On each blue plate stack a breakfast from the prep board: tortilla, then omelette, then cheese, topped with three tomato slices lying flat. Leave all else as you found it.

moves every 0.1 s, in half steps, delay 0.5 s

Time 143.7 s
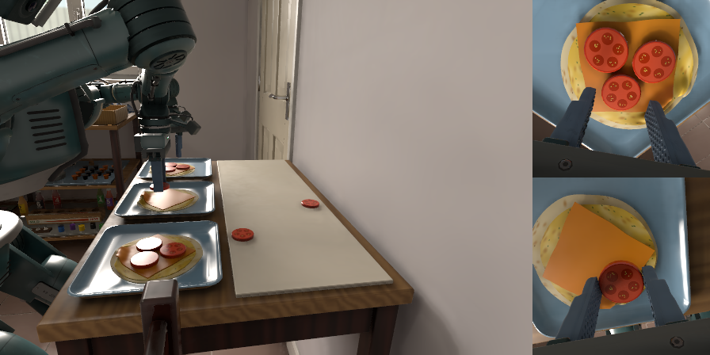C518 R441565426500600500517500401042e464487359 L426567502500600500423500436051e357522531

R500538504
R500534502
R500522500500500500509e499504508
R500510500
hold
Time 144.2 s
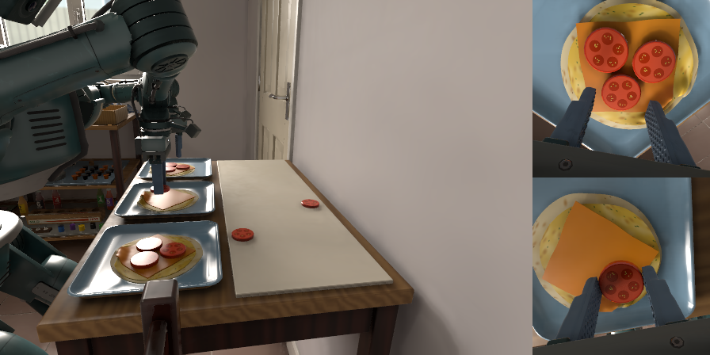C518 R440570428500600500517500401042e465489361 L426567502500600500423500436051e357522531

hold
hold
hold
R502484498 L510500485500496500504
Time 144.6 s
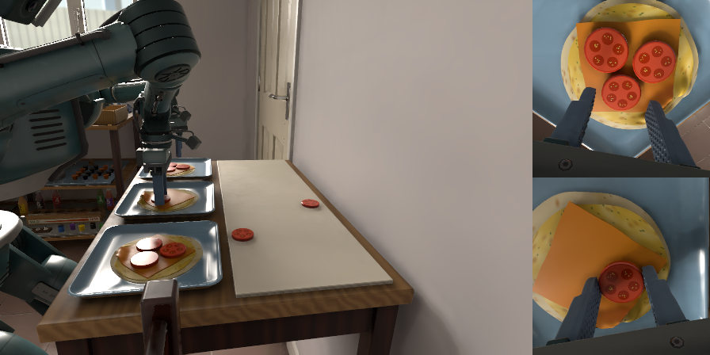C518 R440574428500600500517500401051e465491363 L426567502500600500423500436051e357522531

R505466490 L522500466500492500500
R518454464 L537500440502488500500
R529452437 L549500419502482500500
R541454416 L556500405500478500500
R544460406e496482387 L557500401498478500500e628442490
R546462404e488486384 L559498402498478498500e631442476
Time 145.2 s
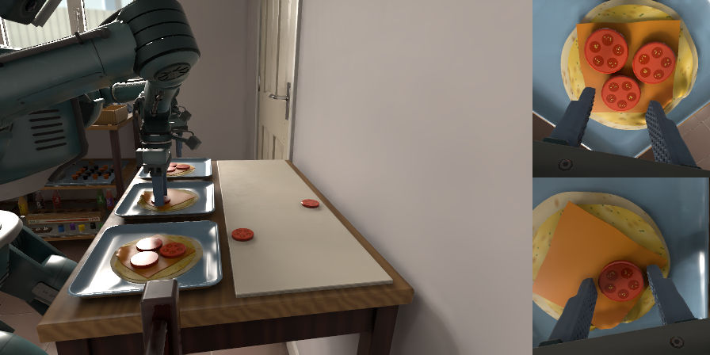C518 R441572427500600500517500401051e465489361 L427567500500600500424500435055e361520532

R545462402e480490385 L559498402500478498500
R547462402 L561500402500478500500
R546464404 L561500402498478500500
R546464404 L561500402498476500500
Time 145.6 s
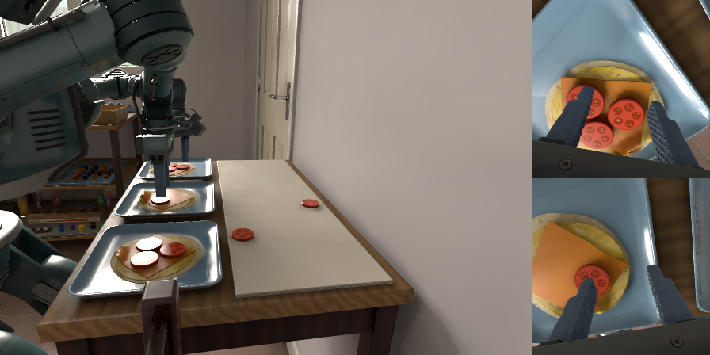C518 R449561411500600500517500401051e465485340 L439567480499600500435500424055e385509533

R544462404 L559500402500476500500
R547462402e449514410 L561498402500478498500e594480415
R547462402500500500500e448514420 L561498402498478498500e580484412
R546462404e449518430 L561500402498478498500e572492411
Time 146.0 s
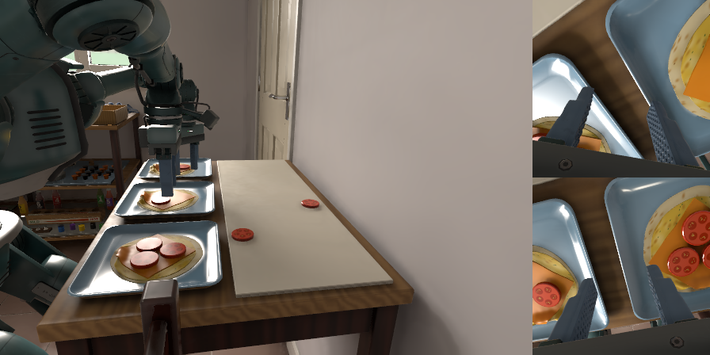C518 R457554393500600501517500401051e460485316 L450567461499600501446500416055e412500522

R546462406e454522441 L559500402500478500500e564500406
R546462406e457520451 L559500404500478500500e557504403
R544464412 L561500404500478498500e549506403
R533474433 L561500402498478498500e541508400
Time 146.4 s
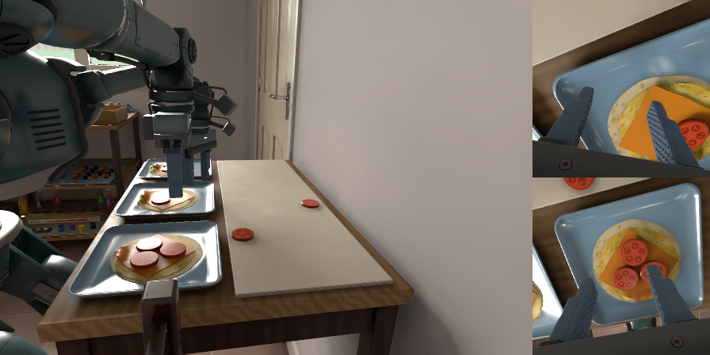C518 R467546372500600500517500401051e449488296 L462567440500600501461500408055e433496504

R521484456 L561500402498478500500e535514395
R510492479 L558500406500480500500e525514394
R505496492 L556500411500480498500
L543500432500484498500
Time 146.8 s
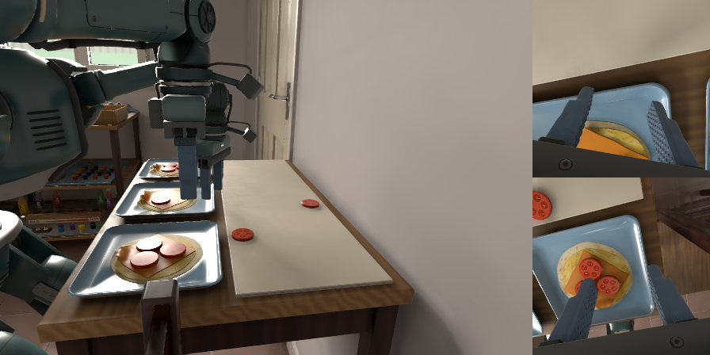C518 R478537349500600501517501401051e440493285 L476567416500600501479500402055e445497483

L529500457500490498500
L516500482
L507500495
hold
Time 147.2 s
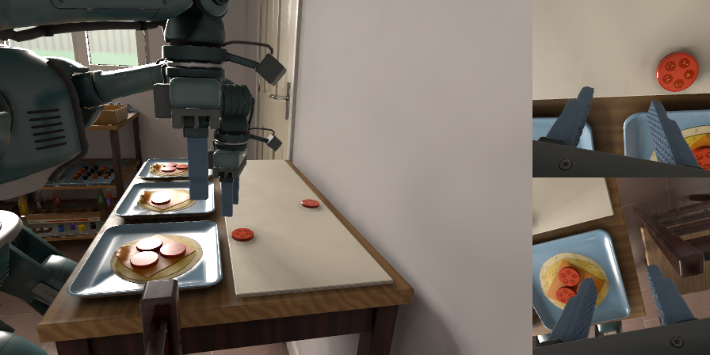C518 R480535343500600500516500401051e438494283 L487568395499600500495500400055e451500460

hold
L500514498
L498528496
L496538496
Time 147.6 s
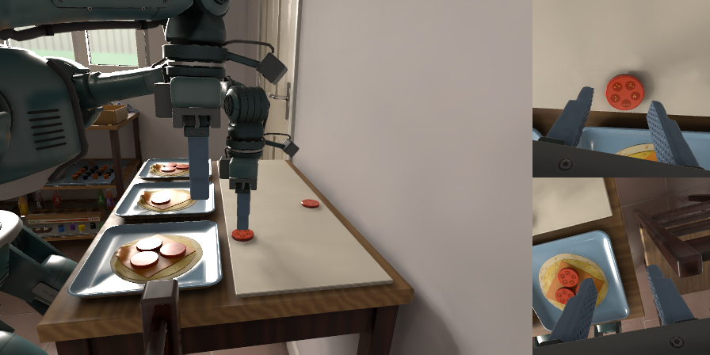C518 R481535343500600500516500401051e438494283 L491568389500600501499501400055e452502453

L496534498
L498520498498500500500
hold
hold
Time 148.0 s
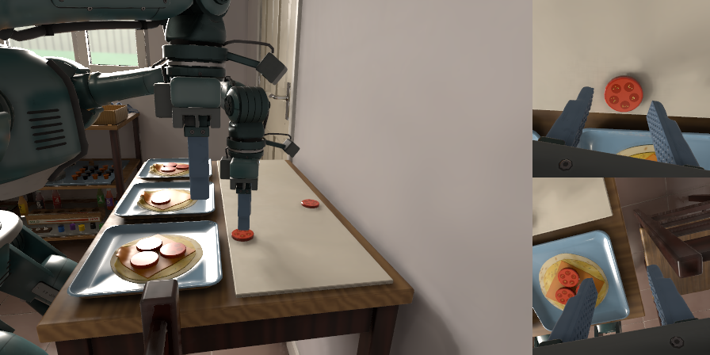C518 R480535343500600500516500401051e438494283 L491570389500600500499500400055e452504452

L500500500500500500487
hold
hold
hold
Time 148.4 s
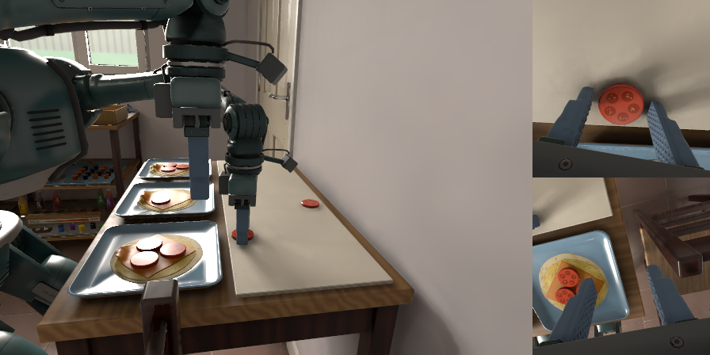C518 R480535343500600500516500401051e438494283 L491575388500600500499500400055e452506453

hold
hold
hold
hold
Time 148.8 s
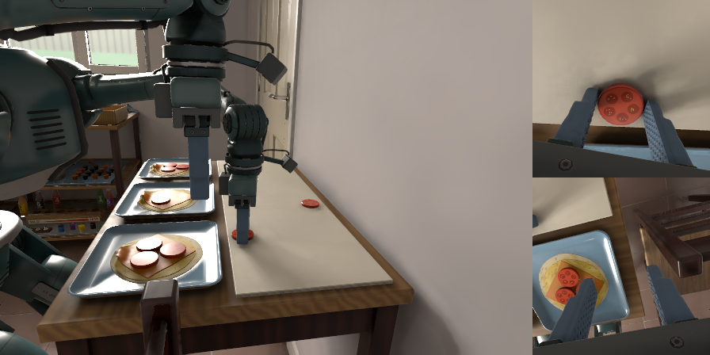C518 R480535343500600500516500401051e438494283 L491575388500600499499499400042e452506453

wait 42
L500498500
L500484500
L500466500
L500456500
L500460500e496476500
L500476502e496478498
Le498490500
L500500500
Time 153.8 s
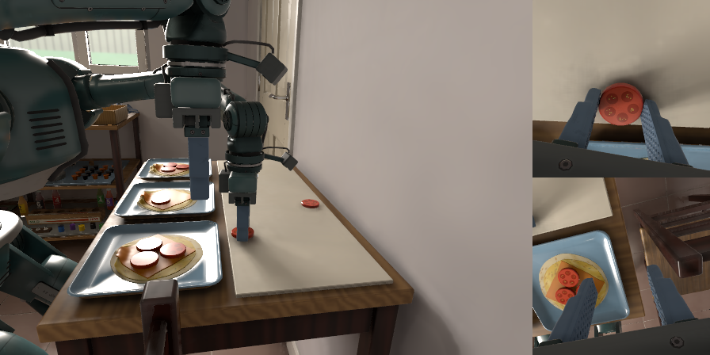C518 R480535343500600500516500401051e438494283 L491572388500600500499500400042e452505453

hold
R502502502500500500504 L500500502
R508506515 L491500511500498500500
R519512532502498498500 L479498524500496500500
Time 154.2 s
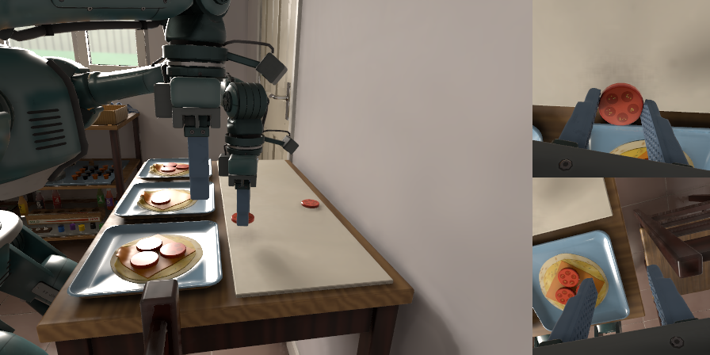C518 R480535343500600500516500401051e438494283 L491566388500600500499500400042e451501453

R532520558503496494500 L461498544500494500500
R546530579503496490500 L443498562500494500500
R552536594503496490500 L434498573500492500500
R556536596503494490500 L431498577500492502500e474474590
R556536596503494490500 L431496579500492502500
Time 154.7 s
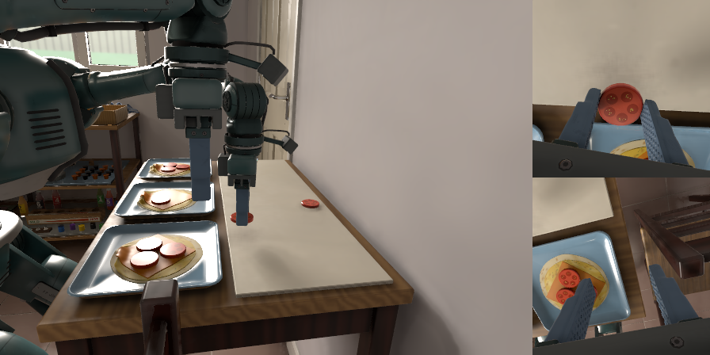C518 R482536345500600500517500401055e440493285 L489566390500600500500500400042e451500456

R556536596503494488500e552496582 L429496579500492500500
R556534598503494488500e545500583 L429498579502490500500
R556534596503496488500e543508587 L429498577502490502500
R556536596505496490500e539516587 L432498575500492502500
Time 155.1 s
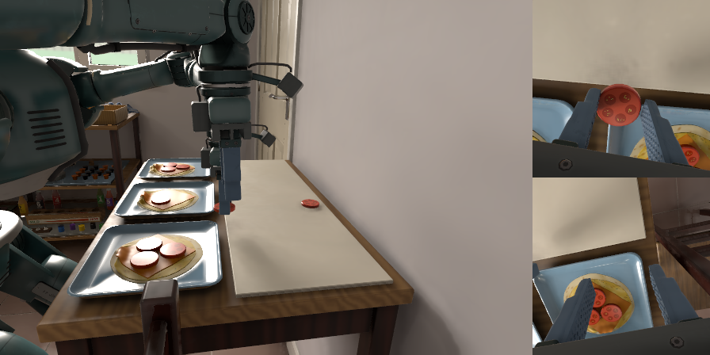C518 R491542362506600502520501402055e452491298 L478566403501600499505499400042e448495475

R556536596503494490500e534518592 L438496570500494502500
R556536596503494488500 L452498553502494502500
R556536596503494488500 L470500533
R558534597503494488500 L486500517500498500500
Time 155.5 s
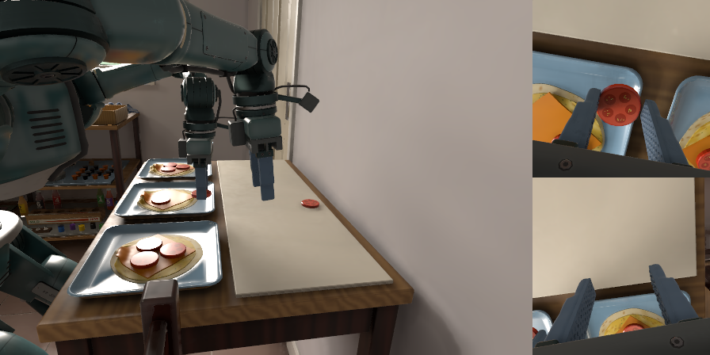C518 R505551385514599504525501403055e463492316 L461565422501600500513500401042e439492493

R558534597503496488500
R554534594503496490500
R553532588503494490500
R541524569503496490500
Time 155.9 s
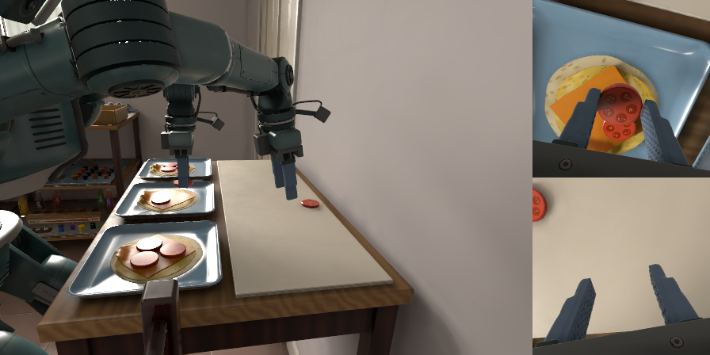C518 R515558403520598507528501404055e469497336 L452565433500600500517500401042e430491505

R527516545
R514506520500500496500
R505502507
hold
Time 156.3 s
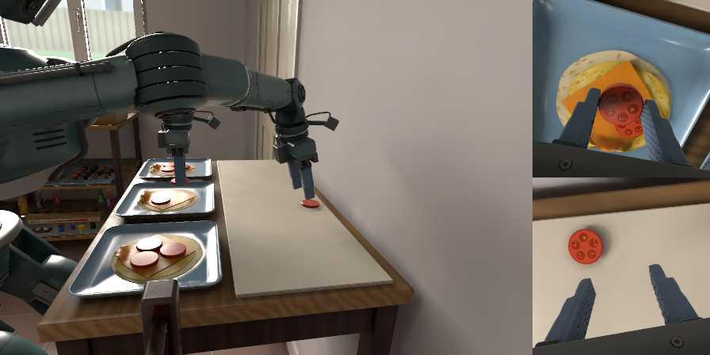C518 R527565423526596509532501405055e470506360 L451565435500600499517499401042e429491506

hold
L498508500
L498518500
L498532500
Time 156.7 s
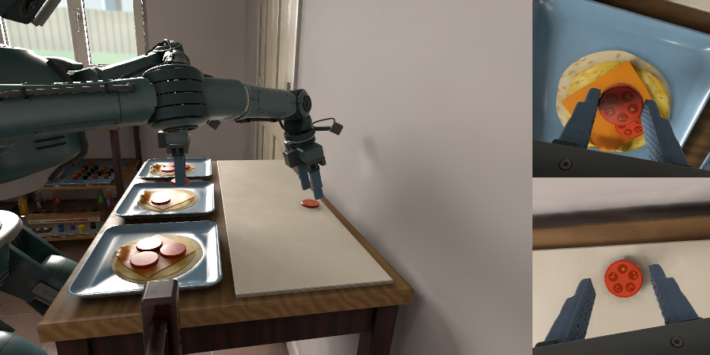C518 R531568431529595510533500406055e468509368 L451565435500600500517499401042e429491506

L498538500
L498532500
L500522500500500500509
L500512500
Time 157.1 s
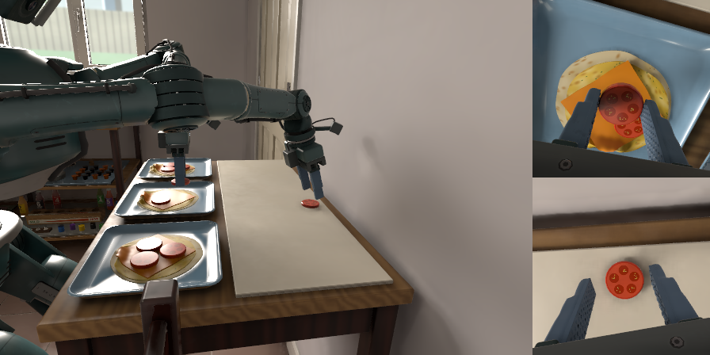C518 R532568432529595510533500406055e468509368 L450566435500600500517499401042e430492505

hold
hold
hold
hold
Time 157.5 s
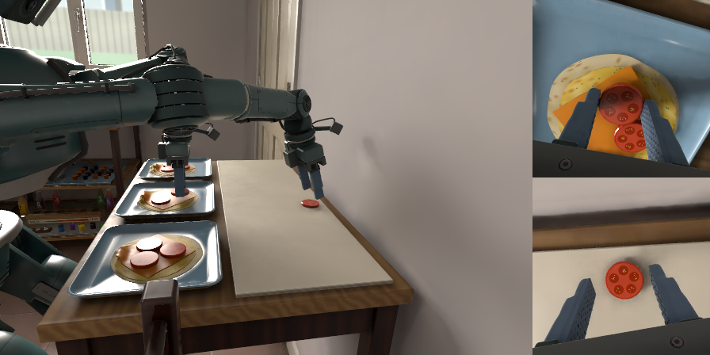C518 R532568432529595510533500406055e468509368 L450572434500600499517499401042e432495505

R500514500 L500486500
R502530500500498500500 L500474500e492482499
R502536498 L500470500
R502534498 L500474500
R500520500 L500484500
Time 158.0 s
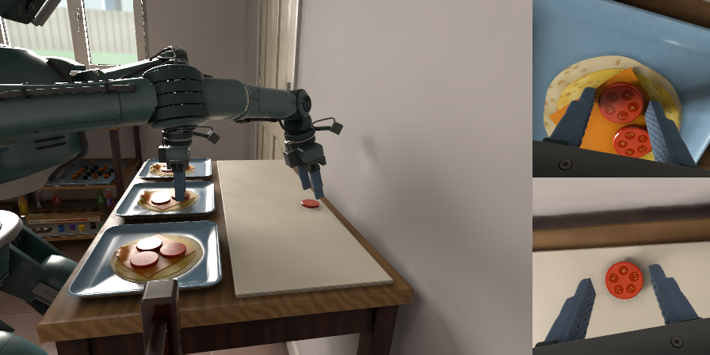C518 R532568432529595510533500406055e468509368 L450573435500600500517500401051e432496505

hold
hold
R498504502500500500486 L500500500
hold
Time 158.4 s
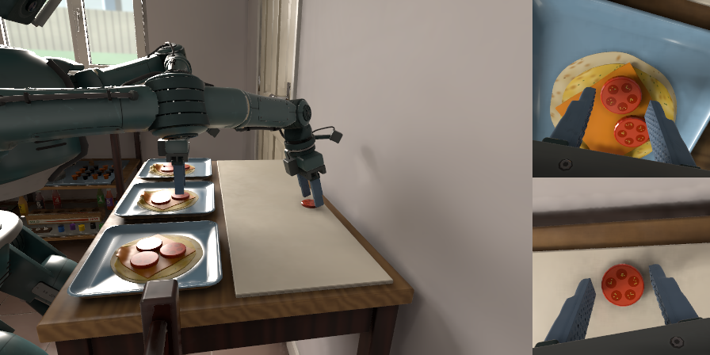C518 R532575431529595510534500406055e468513368 L450567435500600499517499401051e430492505

R500504500
hold
R500502498
R500486498
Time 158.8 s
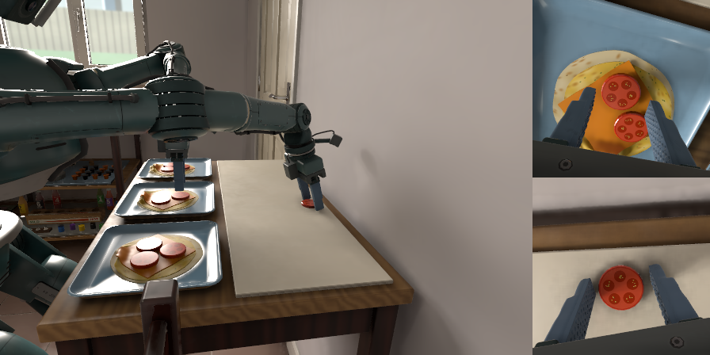C518 R532575431530595510534499406050e468513369 L450567435500600500517500401051e430492505

R500470500
R502456500
R500458500
R500474500
hold
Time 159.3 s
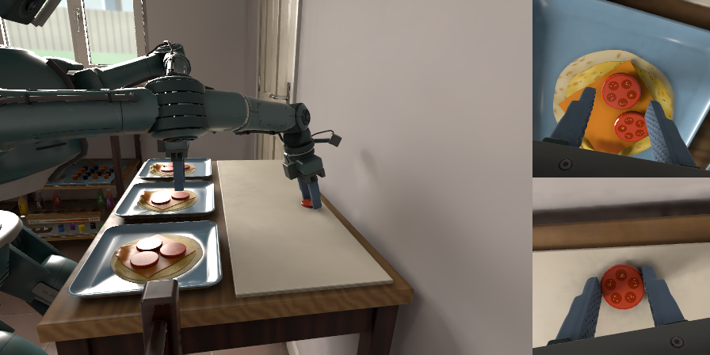C518 R532574431530595510534499406041e468513368 L450567435500600500517500401051e430492505

hold
hold
L502496516
R498500500 L504492537
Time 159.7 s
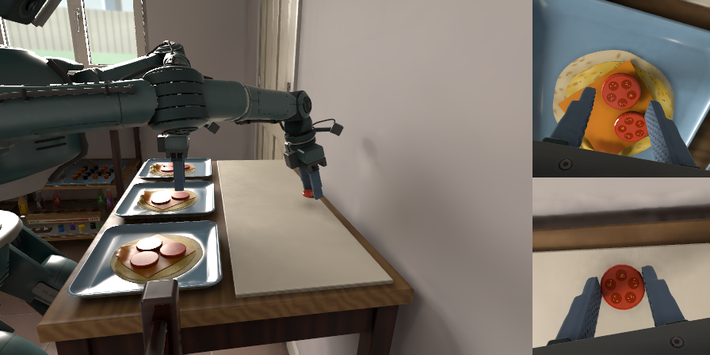C518 R532567431530595510534500406041e468509368 L450567435500600500517500401051e430492505

R482500502500506502500 L507486565
R462498502500516504500 L509480589
R429498505500528504500 L509476604e419510564
R403498506500536504500 L511476608e415512557
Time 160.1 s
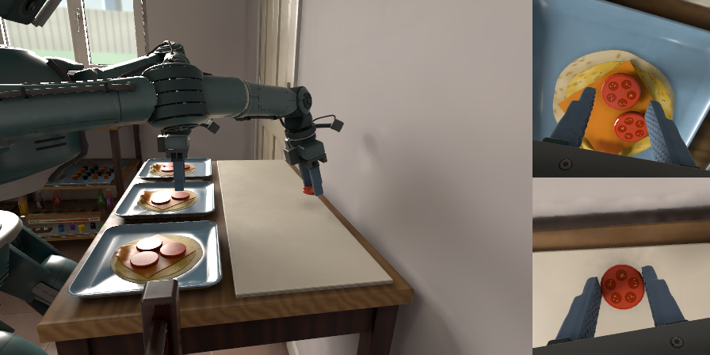C518 R532567431530595510534500406041e468509368 L450567436500600500517500401051e429492506

R389498506499542506500e496456485 L511476608e418518548
R385498506499544506500e490458499 L511476608e425522540
R383498508499544506500 L511476606e432522531
R383498508498546504500 L509478600e443518522
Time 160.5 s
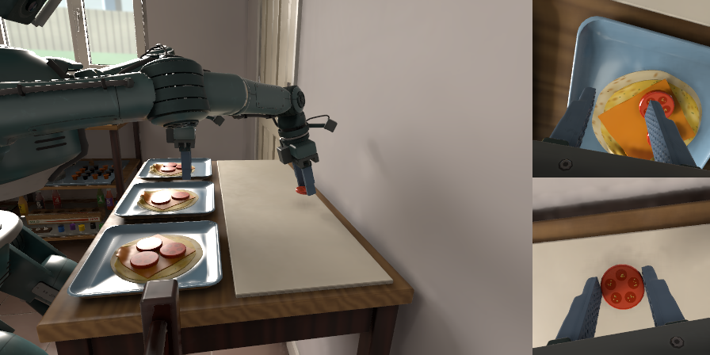C518 R524566432529595507523500403041e468505365 L452563453500600499517499401051e415494519

R383496508498546502500 L508482577e458514516
R383496508498546502500 L507488551
R383498508498544500500 L504494523
R385498508498544500500
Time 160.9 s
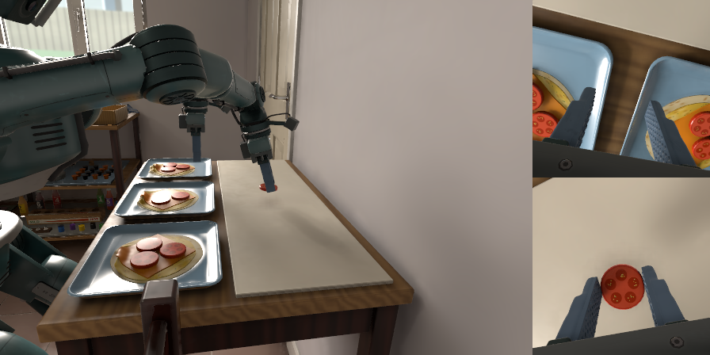C518 R500566434527596499493501400041e467497363 L455558476500600499517499401051e399499528

R385496508498546498500 L500500500
R385496508496546498500
R387500508496544496500
R395506507496540496500
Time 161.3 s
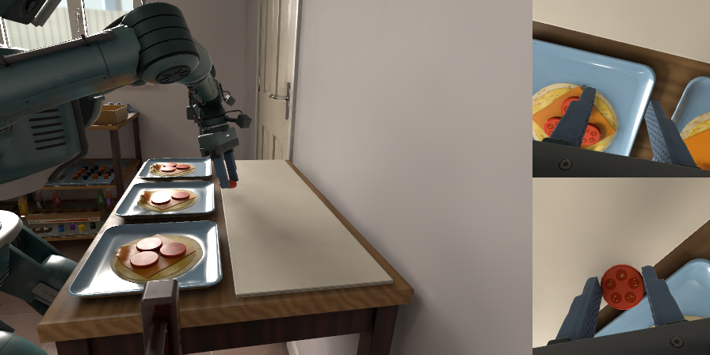C518 R472565436524596488457500410041e463491369 L456555488500600500517500401051e393501530

R425526504498528498500
R457544503498516498500e485512531
R484544502500508500500
R496530502500502500509
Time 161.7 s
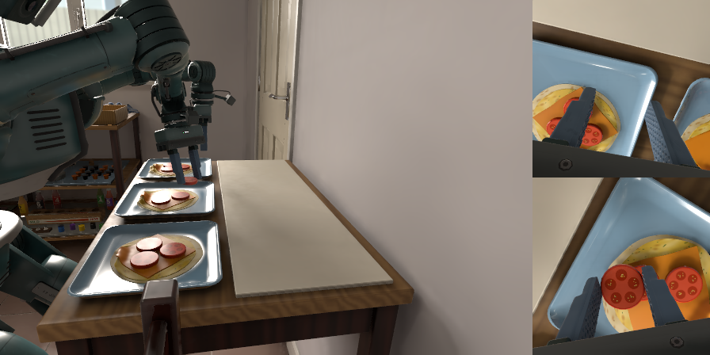C518 R450565437522596480433500426041e456487380 L456555488500600500517500401051e393501530

R500516500
hold
hold
hold
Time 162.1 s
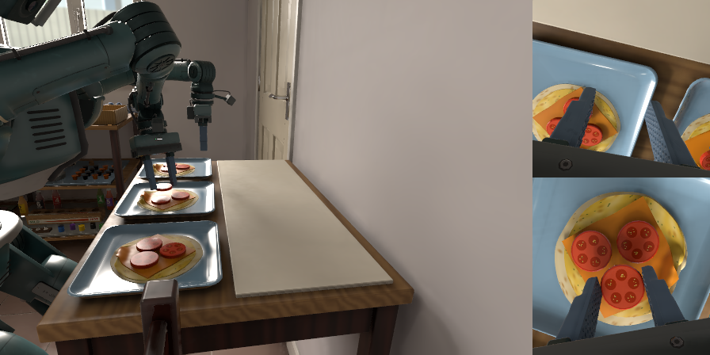C518 R439572438520595476423500436041e452489387 L456555488500600500517500401051e393501530

hold
R502484498
R503468490502500500520
R510458467504500502500
R519458440504500504537
R527462418505500507500
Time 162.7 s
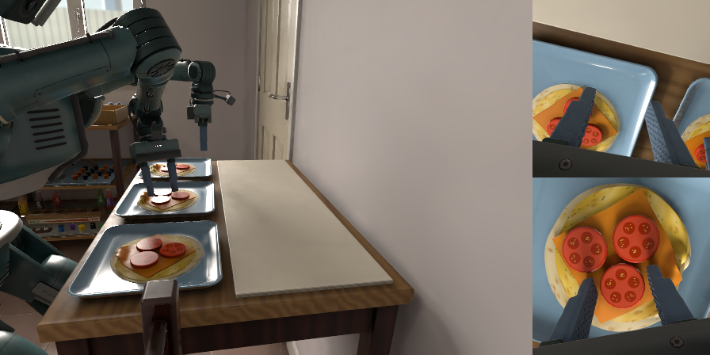C518 R439574438520595476423500436050e452490387 L456555488500600500517500401051e393501530

R530466409507500507539
R530468405507500507500
R531470403507500507500e517478375
R531470403507502507500
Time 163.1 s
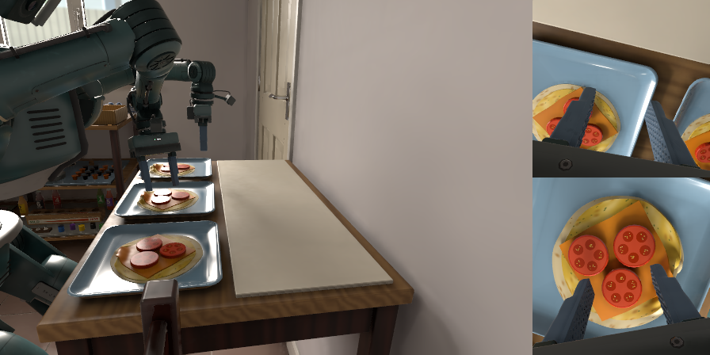C518 R441566431519596478423500436071e456485378 L456555488500600500517500401051e393501530

R531470403507502507500
R530470405507500507500
R531470403507500507500
R529468402505500507500
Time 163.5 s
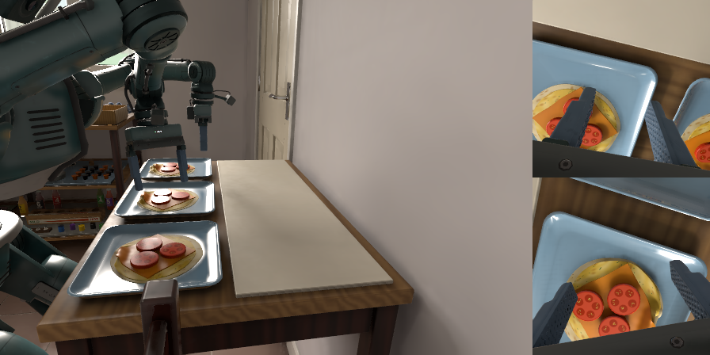C518 R446560414515598483423500436102e462480353 L456555488500600500517500401051e393501530

R531468403505500507500e457518375
R530468405507500507500e446524380
R530470405507500509500e441534389
R530470407507500507500e440538403
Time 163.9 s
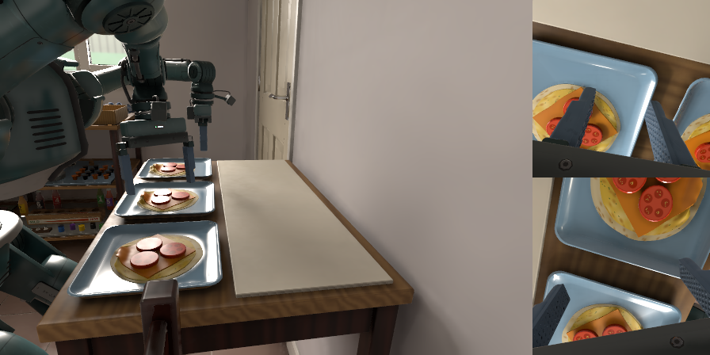C518 R453553393510599490423501436110e460481324 L456555488500600500517500401051e393501530

R527472412505500507500
R521478434504500504500
R515486457502500502500
R508492479
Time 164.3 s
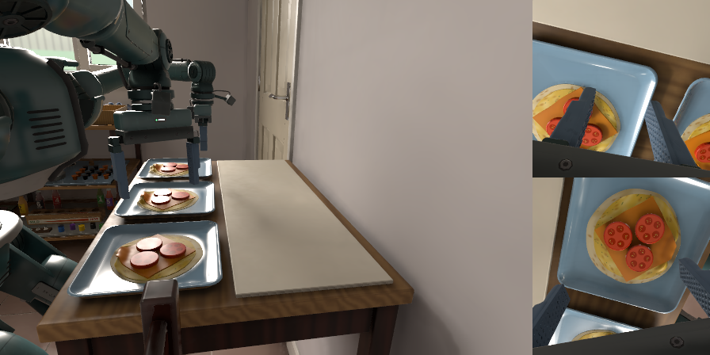C518 R459547373505600495423501436110e449486298 L456555488500600500517500401051e393501530

hold
R502500500500500500500
hold
hold
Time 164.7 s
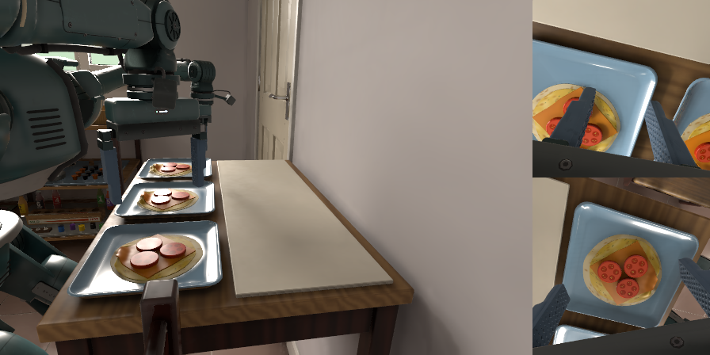C518 R464541356500600500423500436110e440493285 L456555488500600500517500401051e393501530

hold
hold
hold
hold
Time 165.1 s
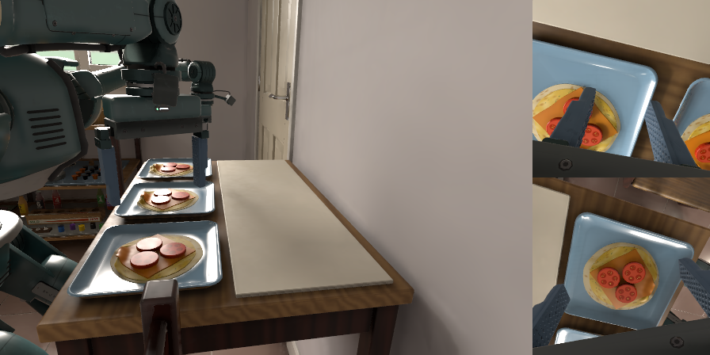C518 R465541355500600500423500436110e439493284 L456555488500600500517500401051e393501530

hold
hold
hold
hold
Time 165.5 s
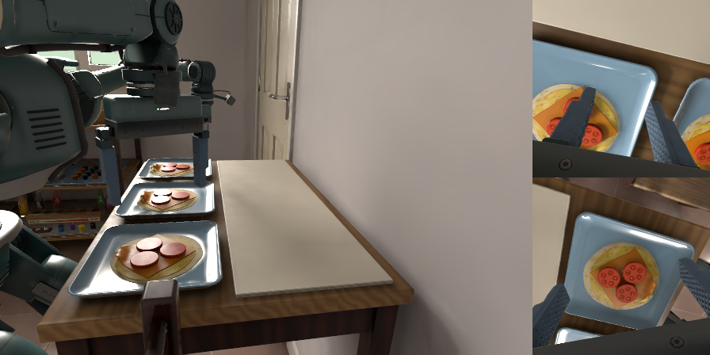C518 R465541355500600500423500436110e439493284 L456555488500600500517500401051e393501530

hold
hold
hold
hold
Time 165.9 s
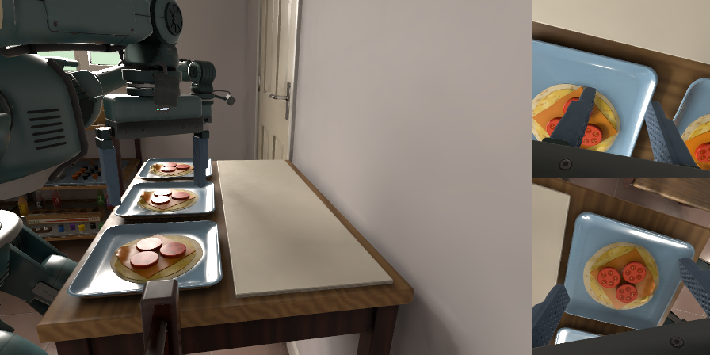C518 R465541355500600500423500436110e439493284 L456555488500600500517500401051e393501530

done
